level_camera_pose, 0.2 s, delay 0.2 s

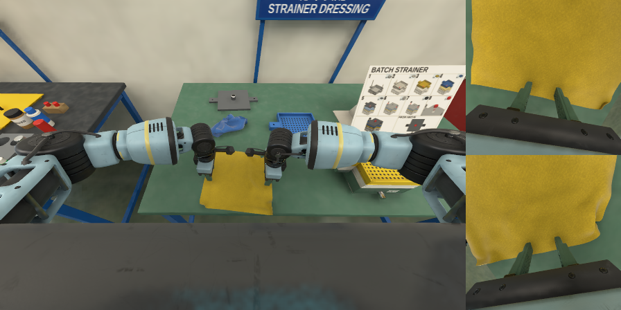R 137 557 290, 0 100 0, 8 0 100, 45. L -91 557 310, 1 100 0, -7 0 -100, 45. Base. Head 0 54. Camera 572, 0 81 58, 100 0 0
R534639322500600500508500600045 L477639328501600500493500400045 B500500500 E500500

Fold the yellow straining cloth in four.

R534641322500600500508500600045 L477641328
